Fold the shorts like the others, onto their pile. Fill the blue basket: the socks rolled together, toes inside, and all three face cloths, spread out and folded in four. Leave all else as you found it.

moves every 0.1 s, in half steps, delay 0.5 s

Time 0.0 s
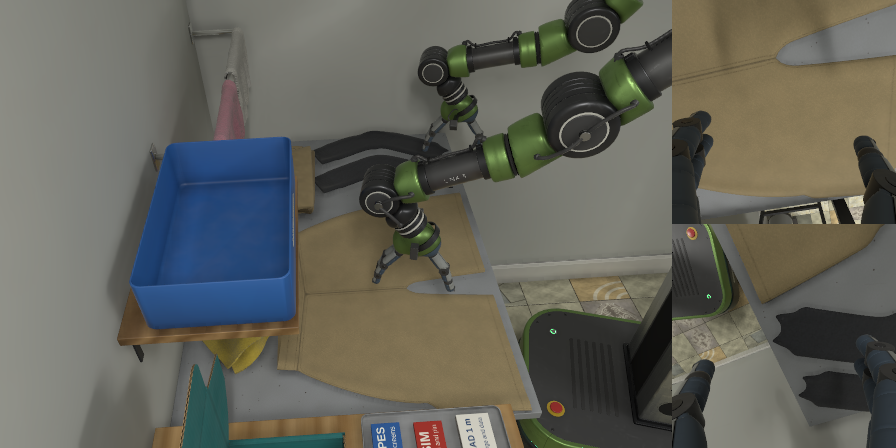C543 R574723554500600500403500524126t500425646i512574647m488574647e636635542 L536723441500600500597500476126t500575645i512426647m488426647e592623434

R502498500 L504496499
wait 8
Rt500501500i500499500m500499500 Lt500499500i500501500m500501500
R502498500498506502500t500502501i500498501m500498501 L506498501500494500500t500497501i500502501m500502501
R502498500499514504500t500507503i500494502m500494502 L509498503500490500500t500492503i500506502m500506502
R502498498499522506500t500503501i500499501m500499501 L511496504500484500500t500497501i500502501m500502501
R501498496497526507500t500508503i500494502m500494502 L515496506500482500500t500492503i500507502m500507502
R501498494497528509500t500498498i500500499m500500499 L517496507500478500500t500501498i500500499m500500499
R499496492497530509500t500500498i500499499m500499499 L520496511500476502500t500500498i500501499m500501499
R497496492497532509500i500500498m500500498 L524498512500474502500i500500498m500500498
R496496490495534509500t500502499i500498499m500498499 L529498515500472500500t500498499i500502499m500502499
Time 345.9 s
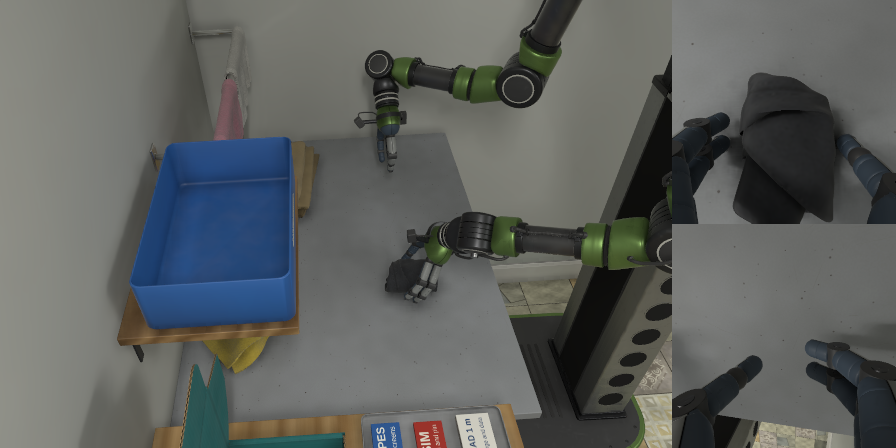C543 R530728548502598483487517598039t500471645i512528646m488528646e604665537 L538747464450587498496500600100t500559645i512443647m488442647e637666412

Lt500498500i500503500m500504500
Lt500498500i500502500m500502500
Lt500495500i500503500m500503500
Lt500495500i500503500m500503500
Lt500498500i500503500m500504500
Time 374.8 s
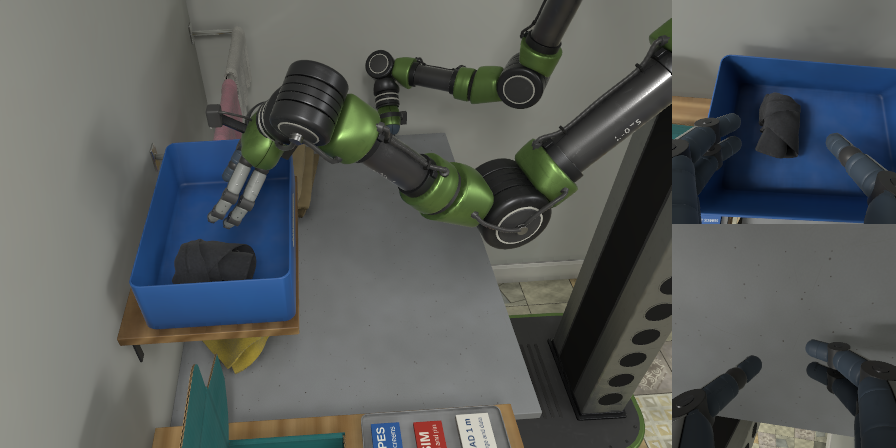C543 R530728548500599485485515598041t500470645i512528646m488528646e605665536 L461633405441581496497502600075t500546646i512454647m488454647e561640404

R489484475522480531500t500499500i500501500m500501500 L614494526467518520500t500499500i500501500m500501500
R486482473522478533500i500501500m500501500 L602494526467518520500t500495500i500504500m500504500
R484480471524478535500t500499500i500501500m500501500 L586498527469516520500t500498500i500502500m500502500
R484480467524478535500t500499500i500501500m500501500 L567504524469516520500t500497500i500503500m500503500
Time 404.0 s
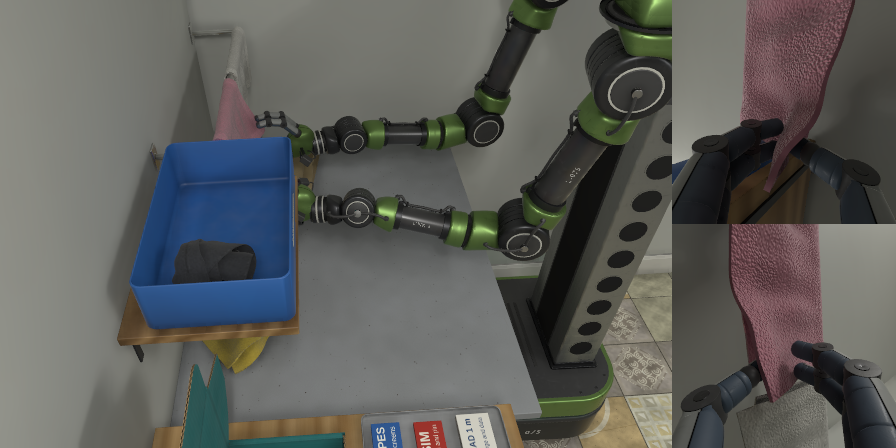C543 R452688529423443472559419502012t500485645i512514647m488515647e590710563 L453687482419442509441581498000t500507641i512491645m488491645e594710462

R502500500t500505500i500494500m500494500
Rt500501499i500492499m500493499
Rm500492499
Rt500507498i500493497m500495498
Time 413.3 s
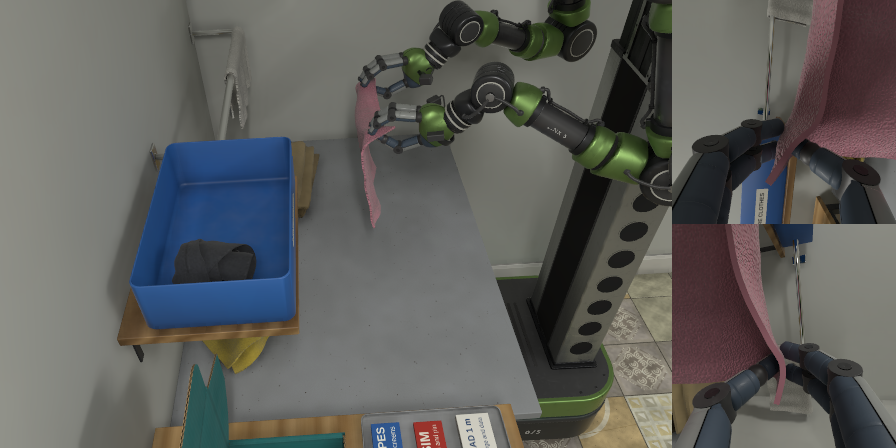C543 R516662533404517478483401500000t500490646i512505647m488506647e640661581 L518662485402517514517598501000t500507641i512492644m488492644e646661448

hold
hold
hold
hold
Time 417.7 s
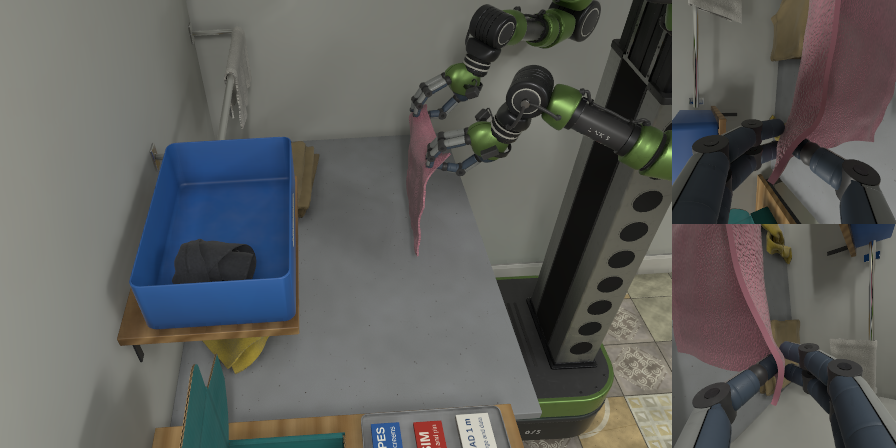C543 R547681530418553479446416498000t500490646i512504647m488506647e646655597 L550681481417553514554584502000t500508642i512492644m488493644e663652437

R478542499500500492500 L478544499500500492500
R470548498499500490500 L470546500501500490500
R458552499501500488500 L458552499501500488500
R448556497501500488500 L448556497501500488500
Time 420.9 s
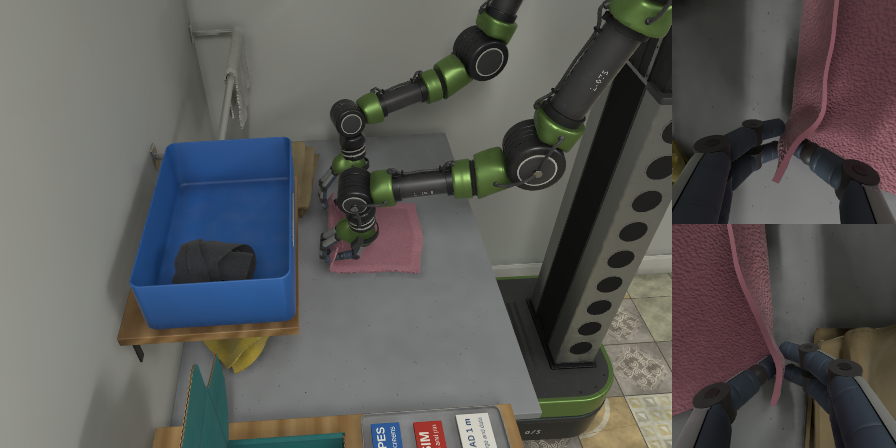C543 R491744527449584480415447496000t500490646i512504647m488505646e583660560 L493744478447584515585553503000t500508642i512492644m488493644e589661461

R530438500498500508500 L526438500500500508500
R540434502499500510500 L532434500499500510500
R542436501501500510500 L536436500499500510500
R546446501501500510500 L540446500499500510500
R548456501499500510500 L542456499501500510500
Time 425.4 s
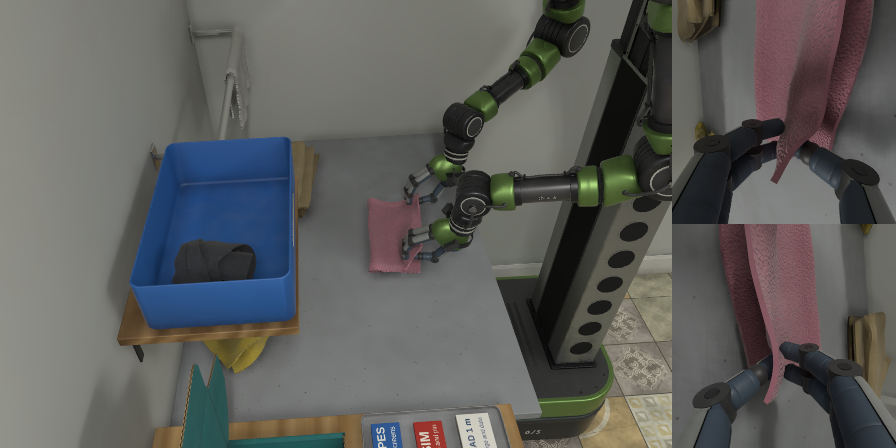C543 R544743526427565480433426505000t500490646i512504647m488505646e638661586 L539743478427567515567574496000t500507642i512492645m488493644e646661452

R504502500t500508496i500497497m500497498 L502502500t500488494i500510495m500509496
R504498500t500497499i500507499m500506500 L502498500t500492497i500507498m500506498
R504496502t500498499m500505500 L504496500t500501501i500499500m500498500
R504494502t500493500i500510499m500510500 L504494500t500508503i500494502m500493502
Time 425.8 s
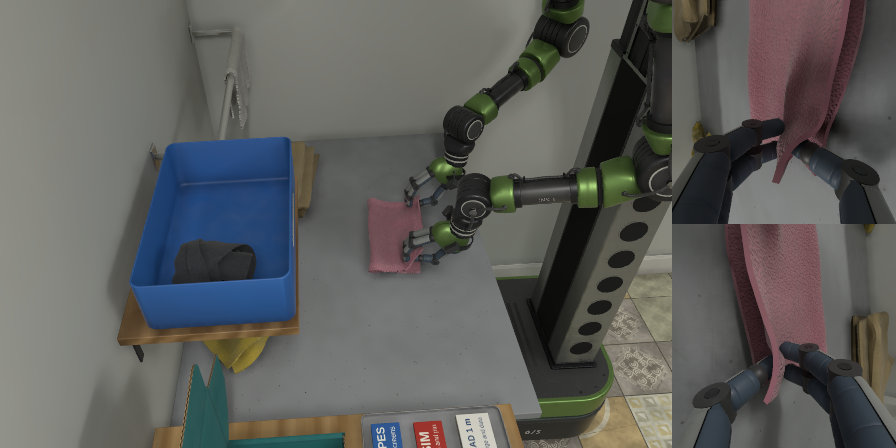C543 R545745526427565480433426505000t500490646i512504647m488505646e637661586 L539745478427567515567574496000t500507642i512492645m488493644e645662451

R504494502t500495500i500506500m500506500 L504494500500500498500t500511503i500492502m500491502
R506494500500500496500t500494500i500506500m500506500 L508494500500500494500t500510503i500492502m500492502
R512496499499500490500t500495501i500505501m500505501 L512496499501500490500t500506501i500495501
R518496499501500484500m500503500 L518496499501500486500i500497500m500497500
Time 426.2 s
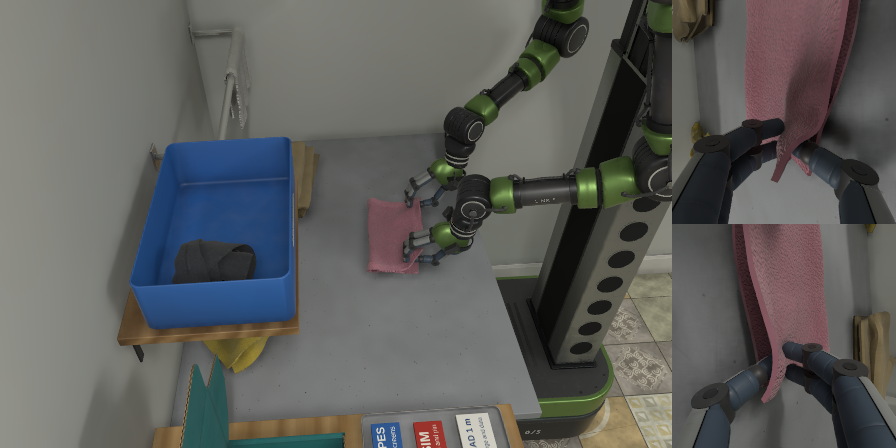C543 R545745526427565480433426505003t500489645i512509646m488509646e637661586 L539745478427567515567574496000t500508643i512491645m488492645e645662451

R522496499501500482500t500496500i500504500m500504500 L522496499501500482500t500503500i500497500m500497500
R526496498501500480500t500498500 L528496500501500480500i500497500m500497500
R530496498501500478500t500497500i500503500m500504500 L530496500501500478500t500503500i500496500m500497500
R530494498501500480500 L530496500501500480500m500497500
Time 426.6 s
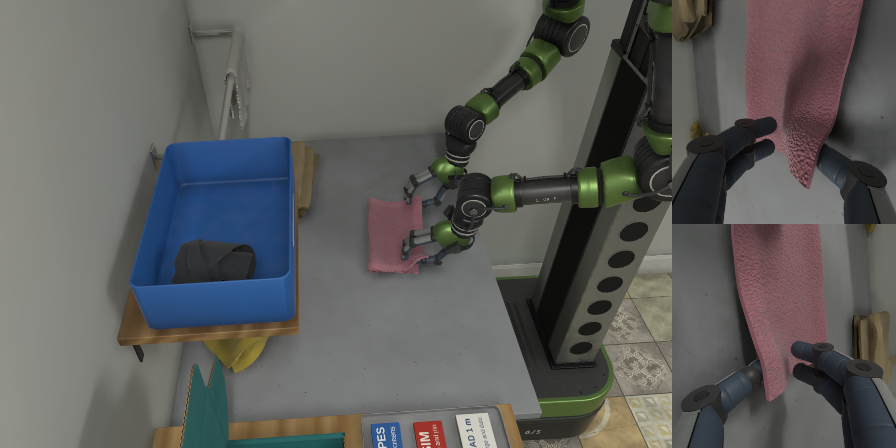C543 R546744526428566480432427505017t500482645i512516646m488516646e638661586 L540744478429569515569572496018t500518646i512483647m488483647e646661451

R528492498501498482500t500496500i500504500m500504500 L526492498501500482500t500503500i500497500m500497500
R524482501 L524480499t500503500i500497500m500497500
R520466501t500496500i500504500m500503500 L520466499t500503500i500497500m500497500
R518446499500500498500i500503500m500503500 L520446499t500503500i500496500m500496500
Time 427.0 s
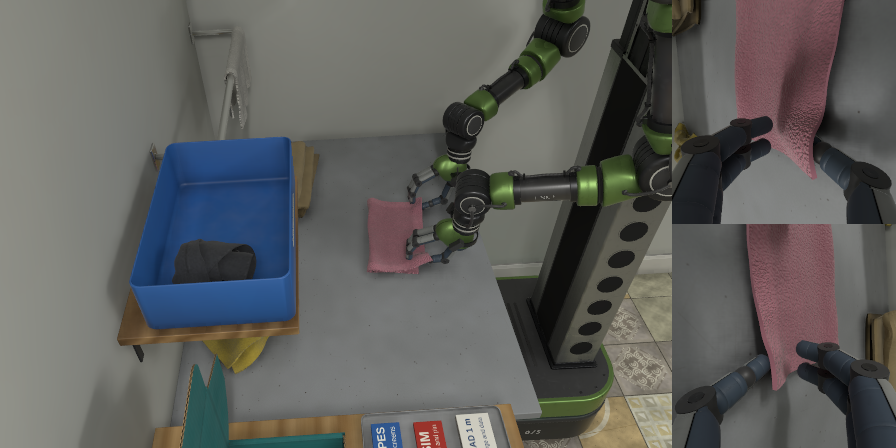C543 R550744526436574480424435504024t500479646i512520646m488520646e638661586 L545744478436576515576565496024t500521646i512480647m488480647e646661452

R518432499t500496500i500504500m500504500 L518432499t500503500
R516432499 L514432499t500504500i500496500m500496500
R510444499 L510444499
R506464500 L504464500
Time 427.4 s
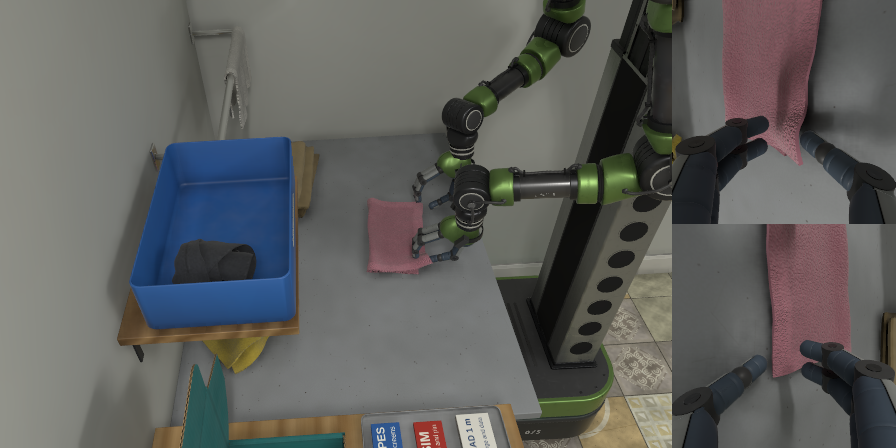C543 R555742526442579480419441503032t500475646i512524646m488524647e639661586 L549742477442580515581559496031t500525646i512477647m488477647e647661452

L502482500
hold
hold
hold
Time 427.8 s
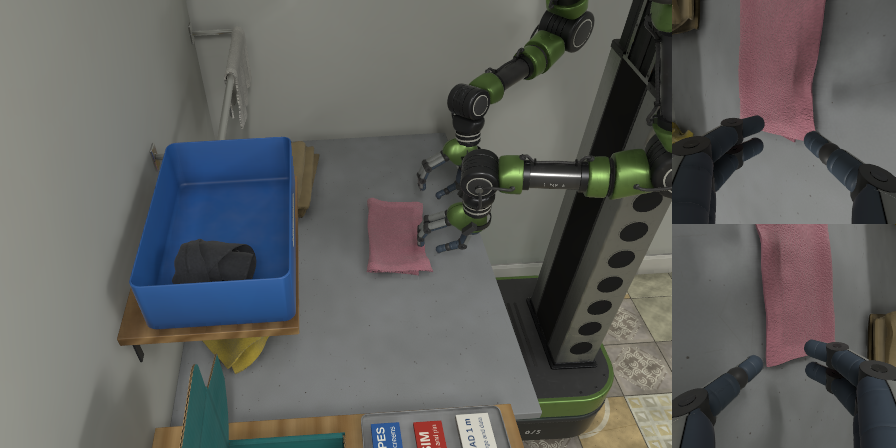C543 R557731526442579480419441504039t500471646i512528646m488528647e641659590 L551731477442580515581559496039t500529646i512473647m488473647e651660451

hold
hold
R498500500
hold
hold
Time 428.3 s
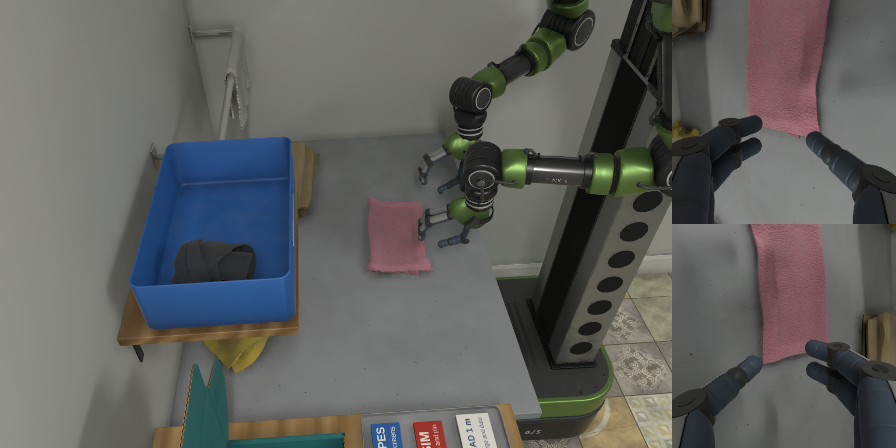C543 R557729526442579480419441504040t500471646i512528646m488528647e642659590 L551729477442580515581559496040t500529646i512472647m488472647e652659450

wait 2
R498498504502500502500 L500498502502492496500
R496496508502502506500 L498498504506484494500m500499500
R493494516504502508500 L495496508507474490500
R487492523505502510500 L493496512509468489500t500501500i500499500
R482488533505502510500 L489494517509464487500
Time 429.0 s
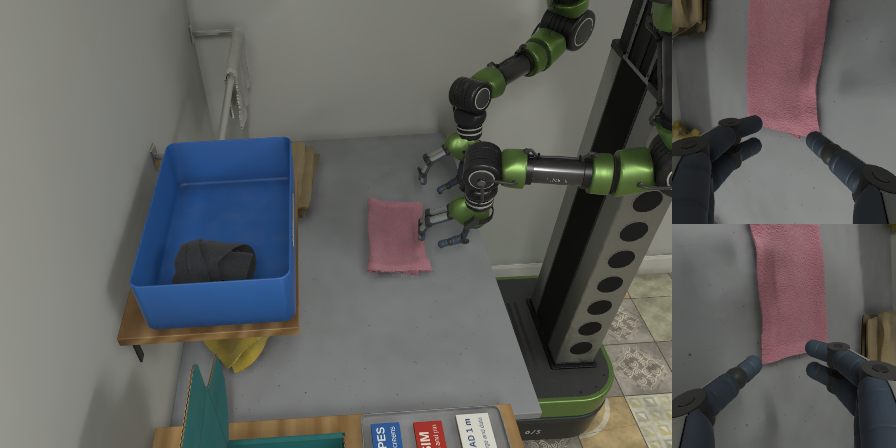C543 R557729526442579480419441504040t500471646i512528646m488528647e642659590 L551729477442580515581559496040t500529646i512472647m488472647e652659450

R476484540505504512500 L485494519511460485500m500499500
R473482548507504514500 L483492521511458485500
R469482552507504514500 L481492523513456483500t500501500i500499500
R467480556507504514500 L480492525513454483500
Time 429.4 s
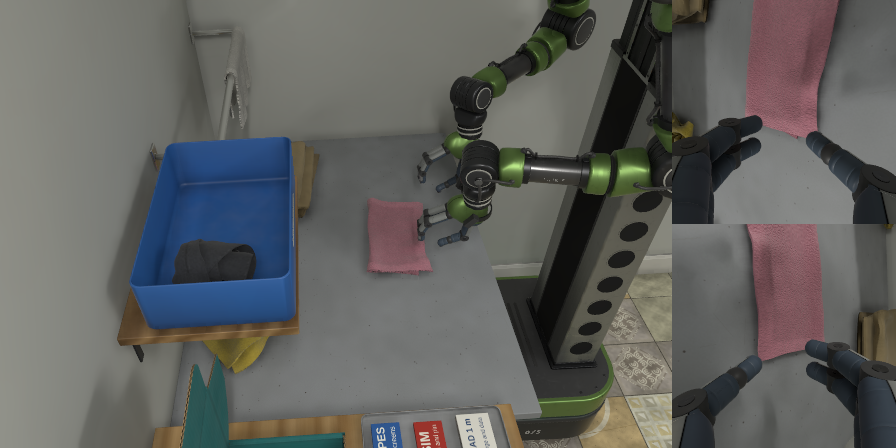C543 R556729528439577482421439503040t500471646i512528646m488528647e643659590 L551729478445582511583555508041t500530646i512472647m488471647e650660451

R465478558507504516500 L480492527515452483500i500498500m500499500
R466478560507504516500 L478494527513452483500
R466478560509504515500 L478494527513454483500t500501500m500499500
R465478558507504516500 L480496525513454483500
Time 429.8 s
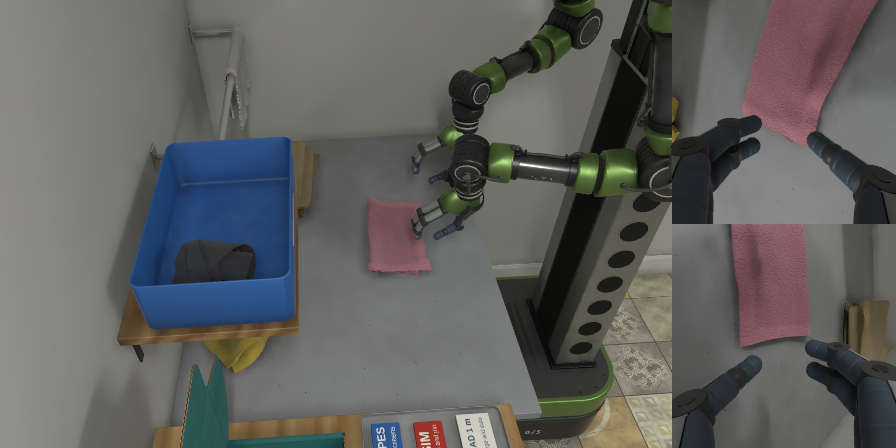C543 R552726535434574485425433503040t500471646i512528646m488528647e647657589 L548728481449586504583547530043t500530646i512471647m488471647e644662451

R467478556507504514500 L480496525513456485500m500499500
R469480554507504514500 L479498523513458485500
R471482550507504514500 L479500523513458485500
R475484544507502514500 L478504525513458485500
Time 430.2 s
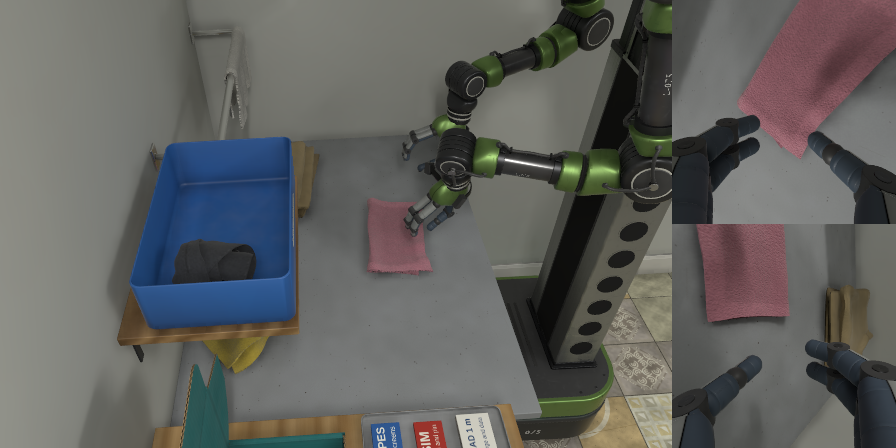C543 R546722545428568489431428502040t500471646i512528646m488528647e652656584 L545727486458591498576536555044t500531646i512469647m488470647e637664452

R480486535507502512500 L476508528513458485500t500501500i500499500m500499500
R486490527507502510500 L474512530511456485500
R491494519504502508500 L474514532511456485500
R495496510502502506500 L474518532513456485500
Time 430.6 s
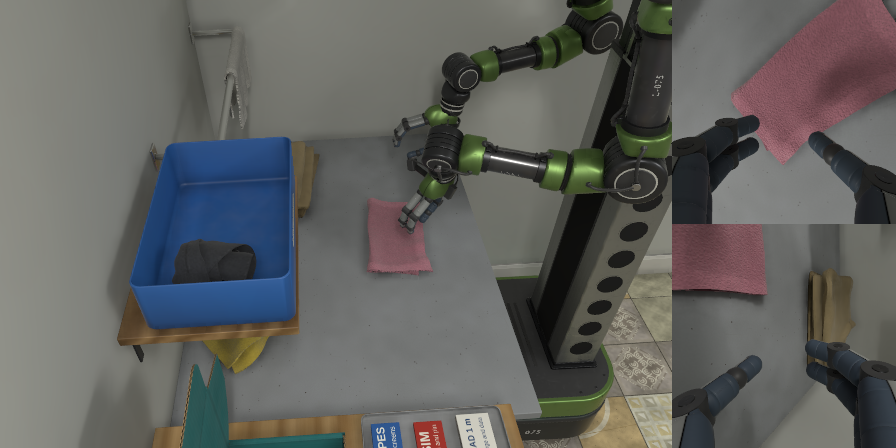C543 R540719554423563493437423500040t500471646i512528646m488528647e654656579 L541727489467594495562526574045t500532646i512469647m488469647e631665454

L474520530513458485500
L476522528513458485500
L478524525511460487500t500501500i500499500m500499500
L479526523511462487500
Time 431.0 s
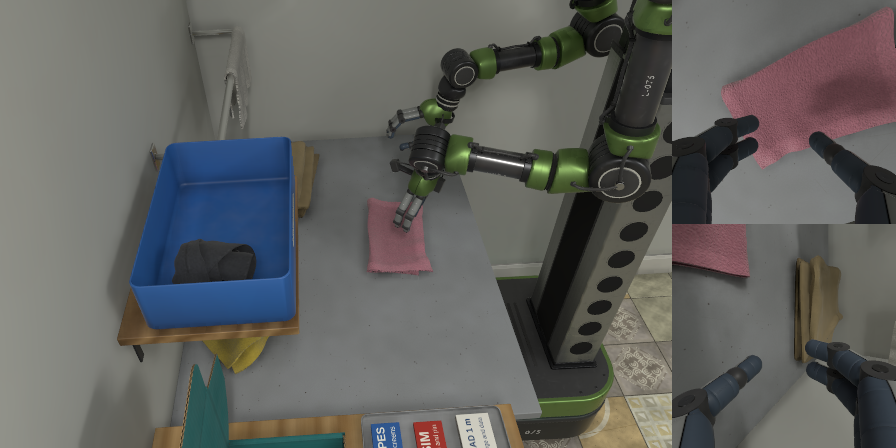C543 R537717559419559495441419498040t500471646i512528646m488528647e655656576 L537729494476597494544516588047t500532646i512469647m488469647e625665456

L483526519509466489500t500502500
L487526515509470489500m500499500
L493528508507474492500
L496532504
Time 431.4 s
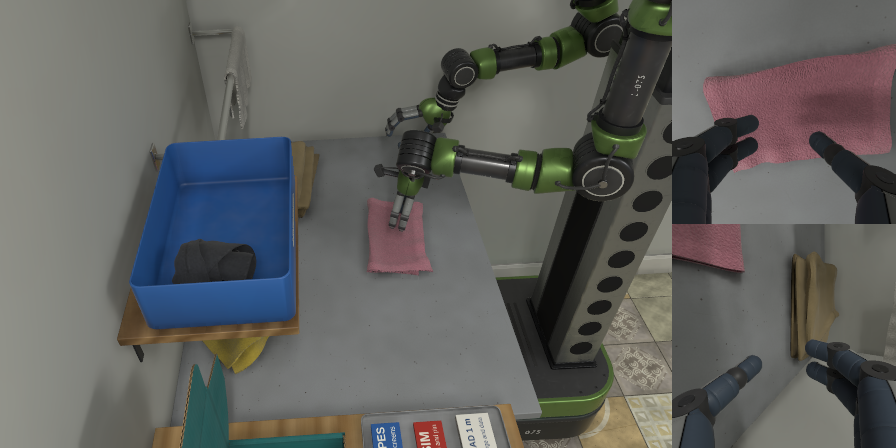C543 R537717559418558496442418498040t500471646i512528646m488528647e656656576 L533732499485599496523507597047t500533646i512468647m488468647e619666458

L498536502
L500542500
L502544500500498500500
L502540500
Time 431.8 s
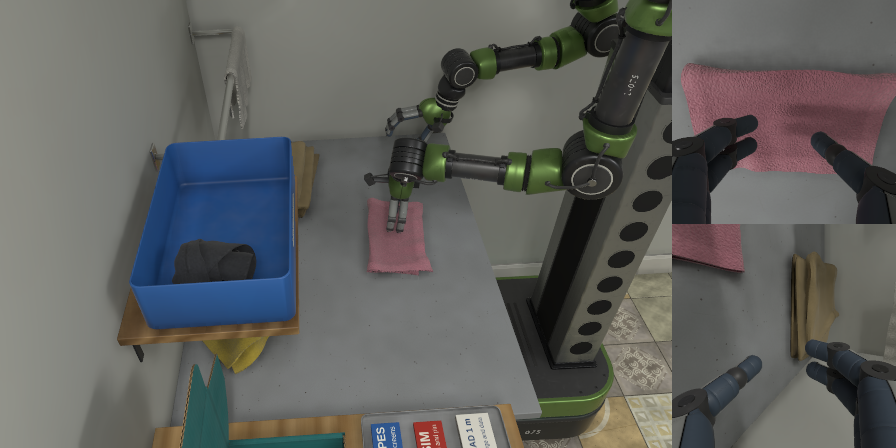C543 R537717559418558496442418498040t500471646i512528646m488528647e656656576 L531737502492600499505501600049t500534646i512468647m488468647e615666459

L502532500
hold
hold
L502504500
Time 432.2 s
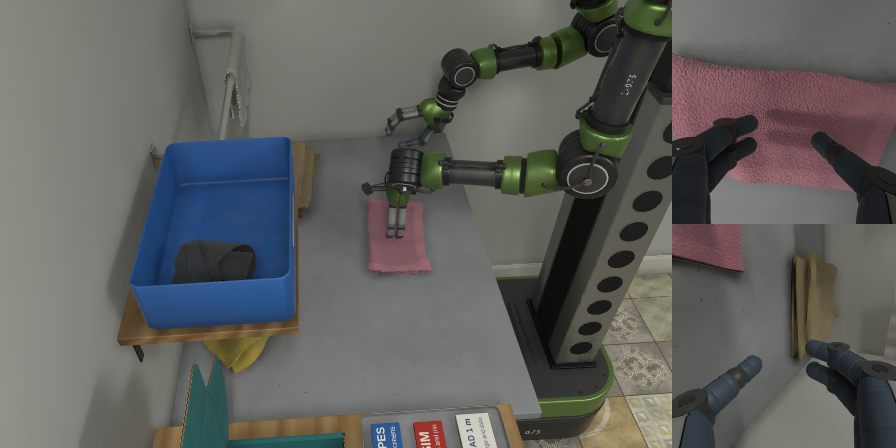C543 R537717559418558496442418498040t500471646i512528646m488528647e656656576 L531743502493600500502500600050t500534646i512468647m488467647e614666460

Li500499500
Lt500500499i500499499
hold
Lt500497500i500502500m500502500
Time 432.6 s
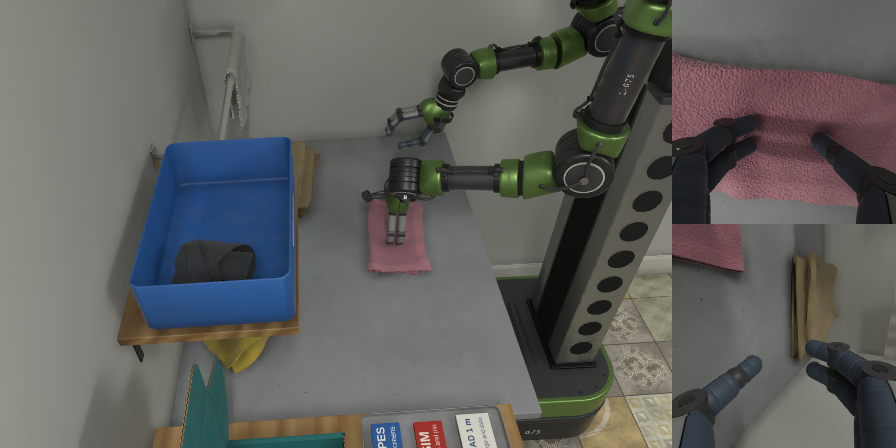C543 R537717559418558496442418498040t500471646i512528646m488528647e656656576 L531747502493600500501500600050t500534646i512468647m488467647e613666460

Lt500493499i500506499m500505499
Lt500488498i500510499m500509499
Lt500487497i500511498m500511498
Lt500487497i500511498m500511498
Lt500493499i500507499m500508499
Lt500497500
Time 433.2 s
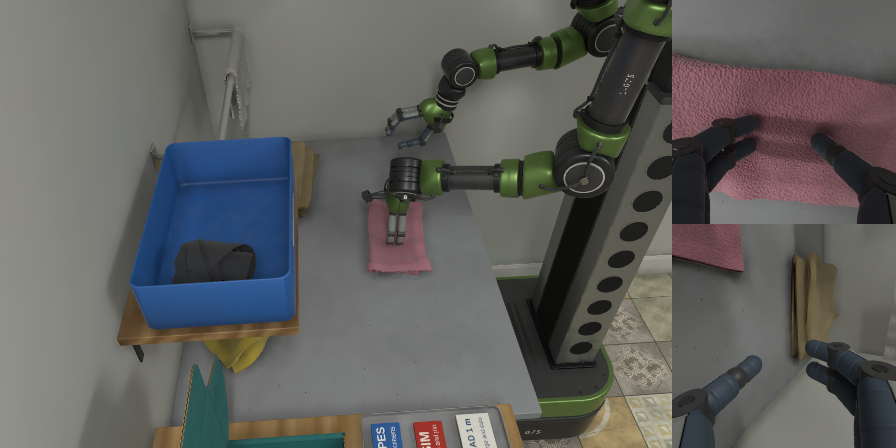C543 R537717559418558496442418498040t500471646i512528646m488528647e656656576 L531747502493600500501500600047t500532645i512468646m488468646e613666460

Lt500501502i500502501m500502501
Lt500502501i500500501m500500501
Lt500504501i500498501m500498501
L502502500t500502501i500498501m500498501
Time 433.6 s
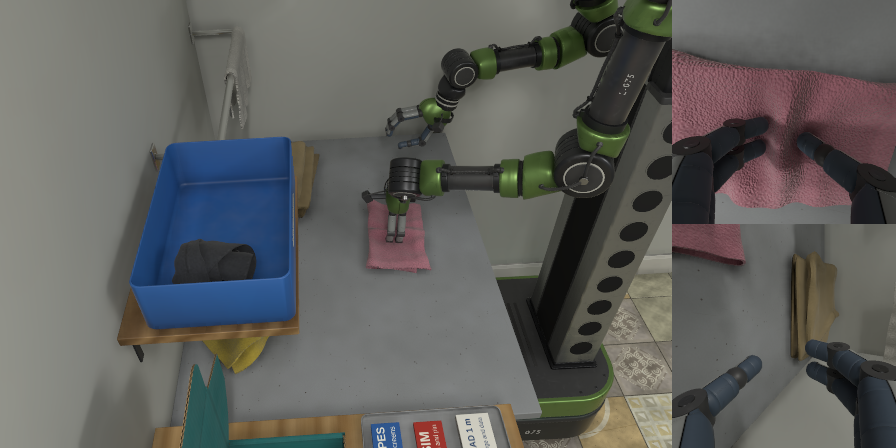C543 R537717559418558496442418498040t500471646i512528646m488528647e656656576 L531747502493600500501500600022t500518642i512480644m488479644e613666460

Lt500498501i500501501m500500501
Lt500494499i500503500m500503500
hold
Lt500491497i500507498m500507499
Lt500494498
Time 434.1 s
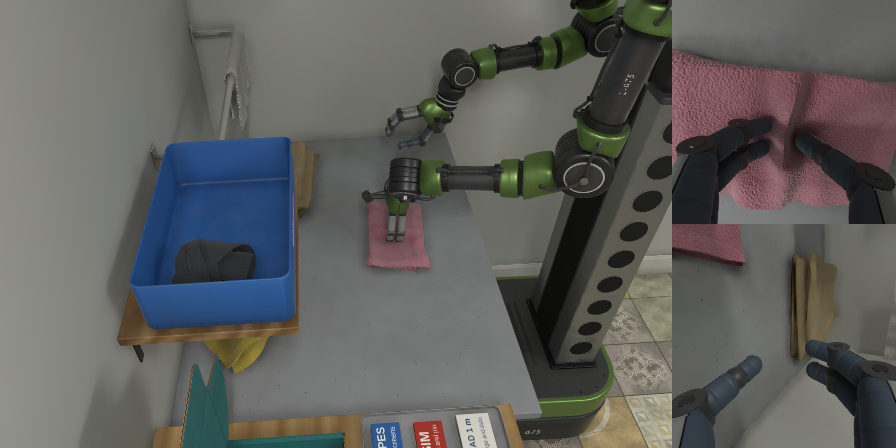C543 R537717559418558496442418498040t500471646i512528646m488528647e656656576 L531747502493600500501500600024t500521644i512480645m488480645e613666460

Lt500490497i500509498m500509498
Lt500491497i500508498m500508498
Lt500488495i500510497m500510497
hold
Lt500486494i500512496m500512496
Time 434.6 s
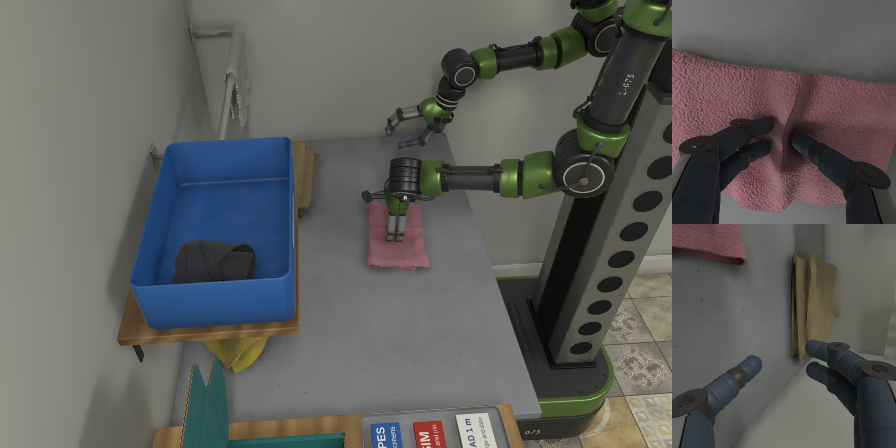C543 R537717559418558496442418498040t500471646i512528646m488528647e656656576 L531747502493600500501500600013t500514643i512484645m488483645e613666460

Lt500485493
Li500513495m500513496
Lt500484492m500513495
hold
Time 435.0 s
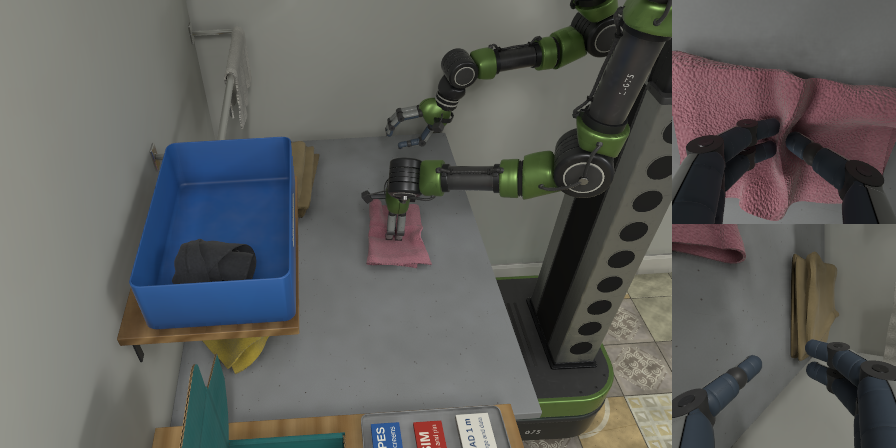C543 R537717559418558496442418498040t500471646i512528646m488528647e656656576 L531747502493600500501500600004t500510642i512489644m488488644e613666460

Li500514495m500513495
hold
hold
L502504500t500483492
Li500514494
hold
Lm500514495
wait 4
L504494498
L504486498
L502474498m500514494
L500462500t500482491
L500454500
L502450500
L502448500i500515494
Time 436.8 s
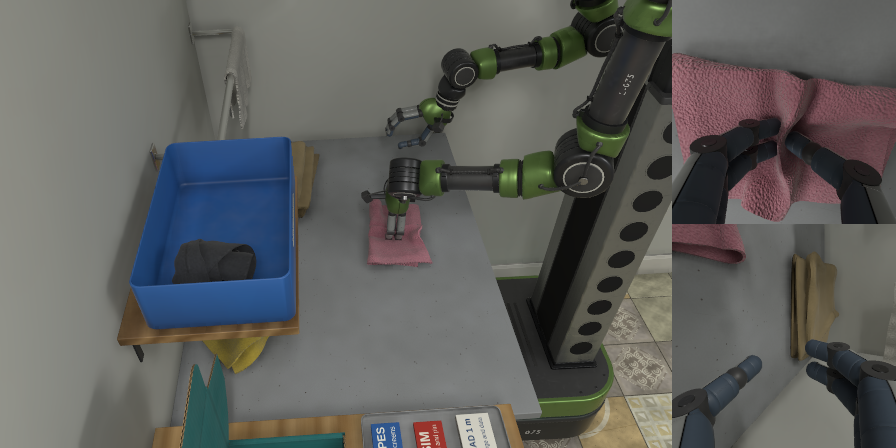C543 R537717559418558496442418498040t500471646i512528646m488528647e656656576 L531747502493600500501500600003t500509643i512489645m488489645e613666460

L500444500
L498440500
L498436498m500514494
L496434498
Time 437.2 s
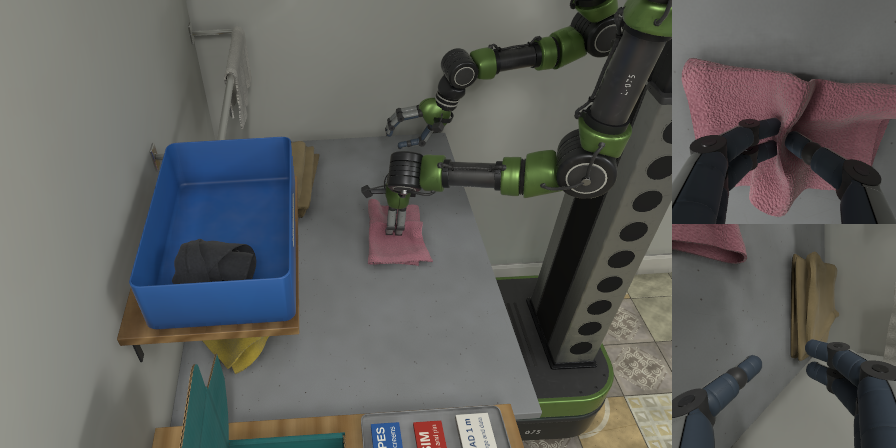C543 R537717559418558496442418498040t500471646i512528646m488528647e656656576 L531741502493600500501500600003t500509643i512489645m488489645e615666459

L496432498
L494428500
L492424500
L486412499500500504500
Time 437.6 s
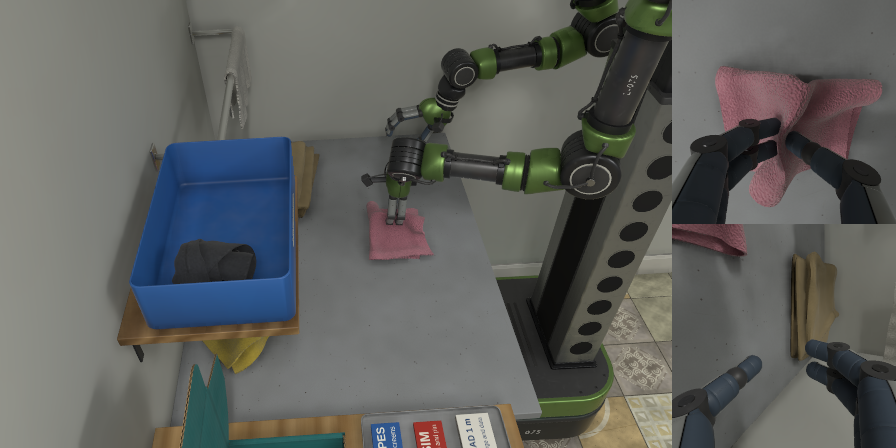C543 R537717559418558496442418498040t500471646i512528646m488528647e656656576 L530732502493600500501500600003t500509643i512489645m488489645e616666459

L480404495500498508500
L476404493501498510500
L476416493501498510500
L482444497500498508500
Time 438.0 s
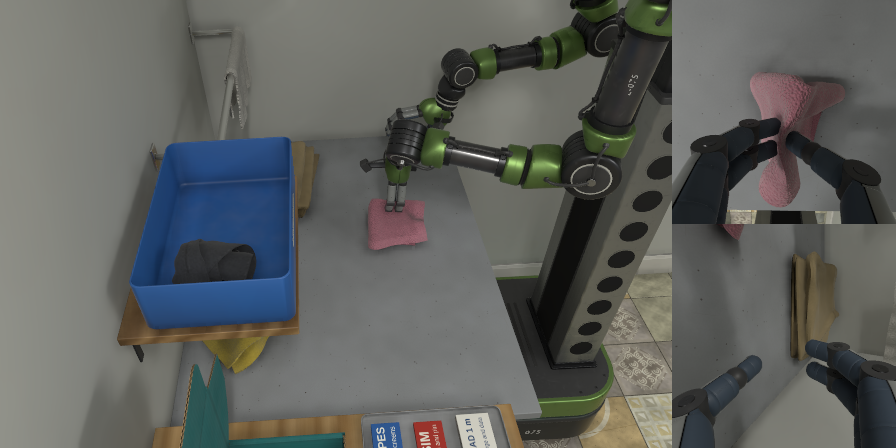C543 R537717559418558496442418498040t500471646i512528646m488528647e656656576 L529721502493600500501500600003t500509643i512489645m488489645e615666459

L490470499
Li500515493
hold
hold
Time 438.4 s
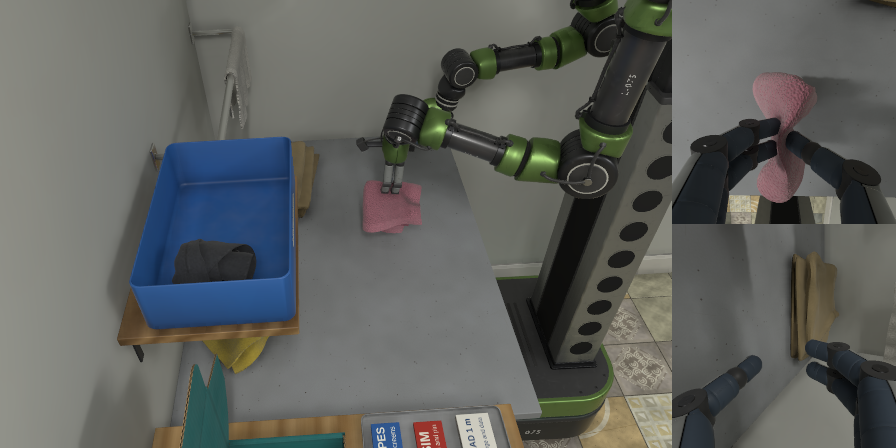C543 R537717559418558496442418498040t500471646i512528646m488528647e656656576 L526707501489599500500500600003t500509643i512489645m488489645e613666460

hold
hold
hold
L507506482
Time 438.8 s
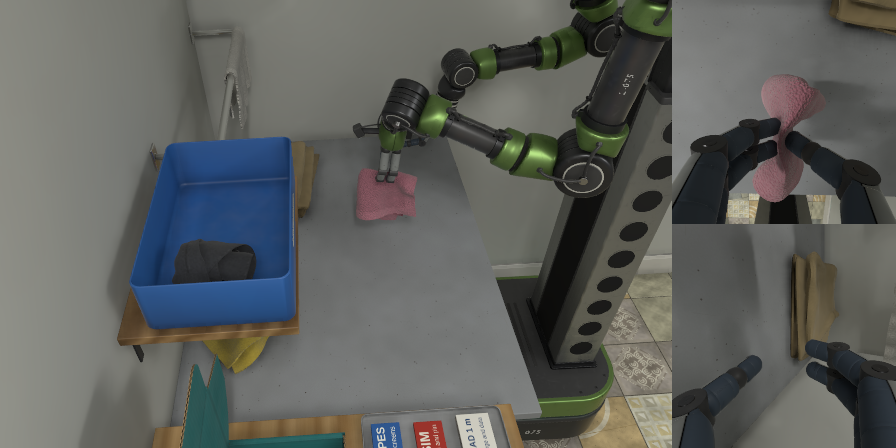C543 R537717559418558496442418498040t500471646i512528646m488528647e656656576 L524701501486599500500499600003t500509643i512489645m488489645e612666460

L510516459
L518532429
L521542411
L525552410
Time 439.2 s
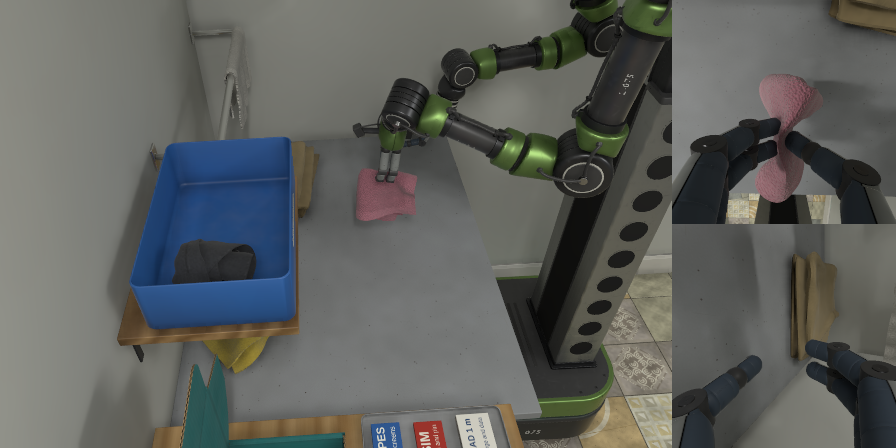C543 R537717559418558496442418498040t500471646i512528646m488528647e656656576 L524701501486599500500500600003t500509643i512489645m488489645e612666460

L521554425
L519556453
L515554479
L512552497
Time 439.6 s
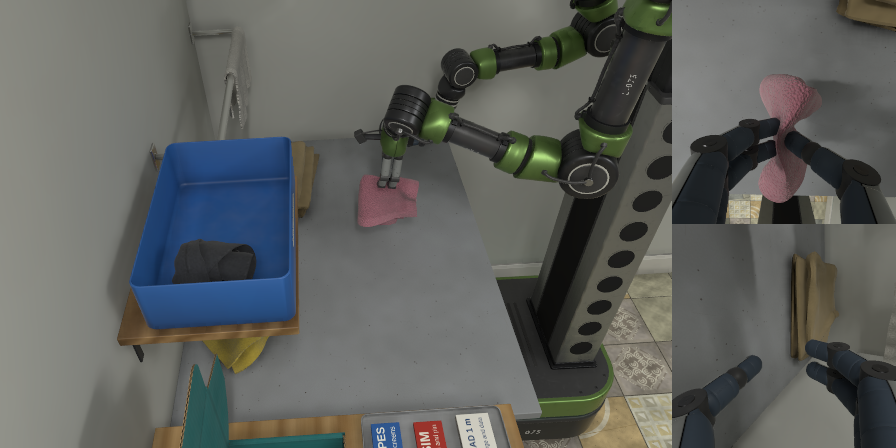C543 R537717559418558496442418498040t500471646i512528646m488528647e656656576 L525704494487599501500499600003t500509643i512489645m488489645e617666458

L508548505
L505544514
L503540520
L502538528
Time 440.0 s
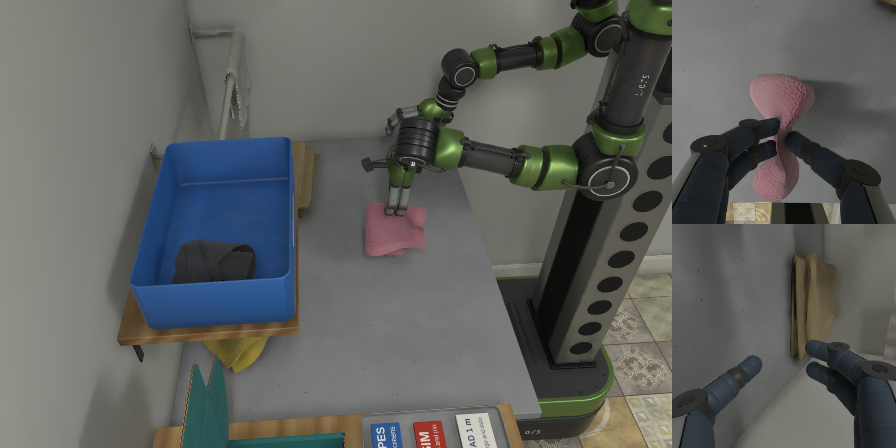C543 R537717559418558496442418498040t500471646i512528646m488528647e656656576 L528713483487599501500499600003t500509643i512489645m488489645e622666458

L500536536
L501538542
L501540546
L499542550
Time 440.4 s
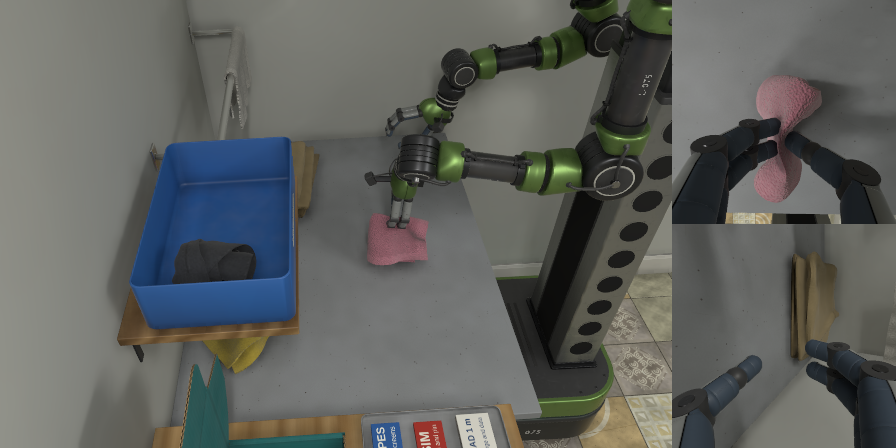C543 R537717559418558496442418498040t500471646i512528646m488528647e656656576 L529721484487599500500499600003t500509643i512489645m488489645e623666458

L499544552
L499544554
L499544556
L500540558504500502500
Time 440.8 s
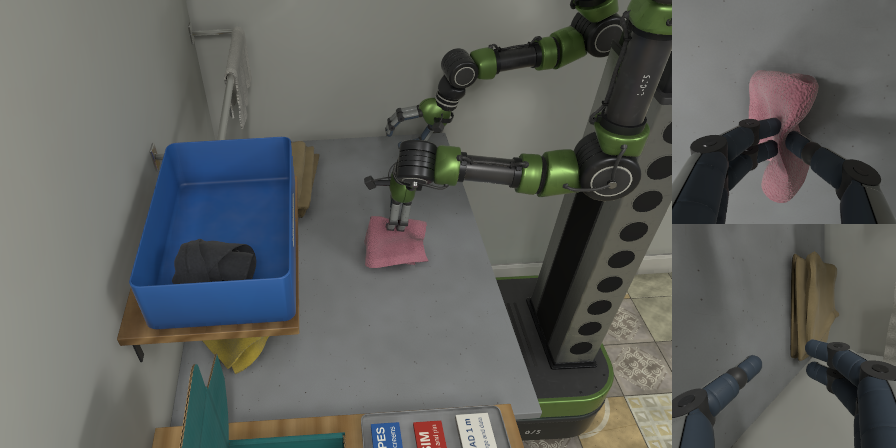C543 R537717559418558496442418498040t500471646i512528646m488528647e656656576 L529728490487599500500500600003t500509643i512489645m488489645e622666458

L500540560510500501500
L500538560516500501500
L500536558518500501500
L499530550518500501500
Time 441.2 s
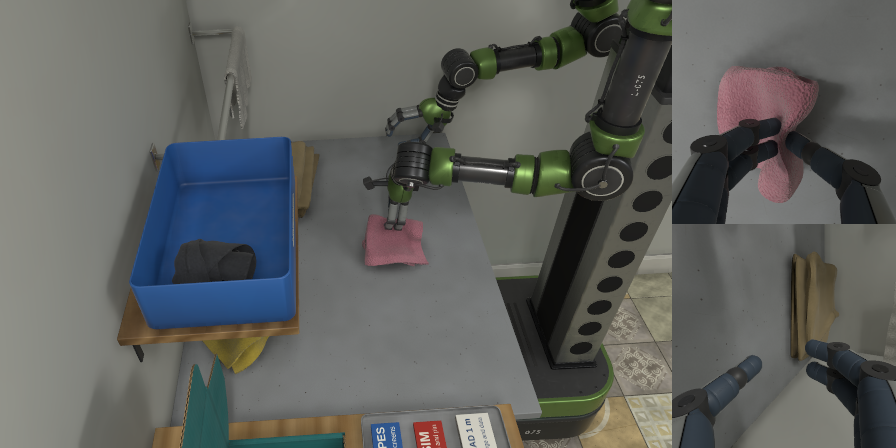C543 R537717559418558496442418498040t500471646i512528646m488528647e656656576 L529735498487599500500500600003t500509643i512489645m488489645e618666458

L500524538516500501500
L501514522512500501500
hold
hold
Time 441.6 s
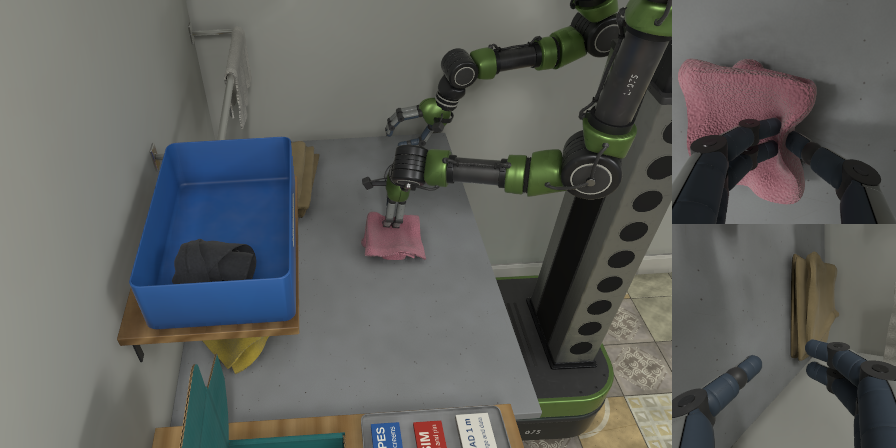C543 R537717559418558496442418498040t500471646i512528646m488528647e656656576 L529741508486599505500495600003t500509643i512489645m488489645e615666459

hold
L502502500
hold
L502502502498500496500t500484492i500513494m500512495
